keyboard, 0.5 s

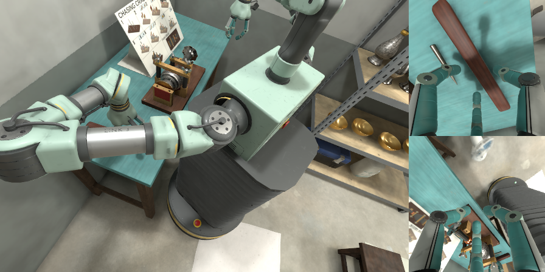R 230 491 912, 0 100 0, 10 0 -100, 28, tips 0 -22 147, 19 11 147, -19 11 147. L -179 668 425, 0 100 0, -25 0 -97, 68, tips 0 42 147, 36 -21 146, -36 -21 147. Base. Camera 1522, 15 83 54, 98 -18 0

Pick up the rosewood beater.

L> f27 x1
